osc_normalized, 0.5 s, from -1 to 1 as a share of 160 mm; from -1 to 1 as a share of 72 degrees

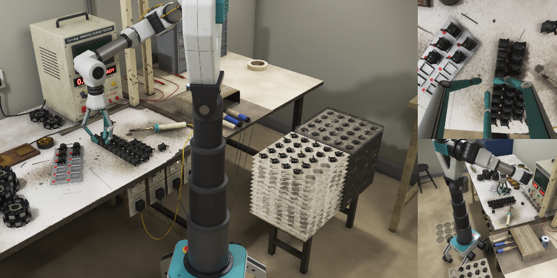R 443 -166 825, 0 0 -100, -85 -52 1, 32, tips 0 -22 199, 19 11 200, -19 11 200. Base. Camera -202 1388 1785, 12 -85 -51, -99 -14 0

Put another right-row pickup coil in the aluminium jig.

[-0.385, -0.315, -0.004, 0.002, 0.001, 0.516, 0.63, 0.000, 0.000, 0.000, 0.000, 0.000, 0.000, 0.000, 0.000, 0.000, 0.000, 0.000, 0.000]
